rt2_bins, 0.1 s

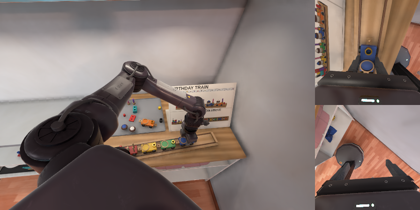R 264 -362 272, 0 0 -100, 0 -100 0, 110. L 467 146 52, 3 -1 -100, -61 -80 -1, 43. Base. Head 42 48. Camera 113 52 721, 49 45 -74, 67 -74 0

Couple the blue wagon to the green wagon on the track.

0 128 128 128 128 128 128 0 128 128 126 128 128 128 178 128 128 128 128 128
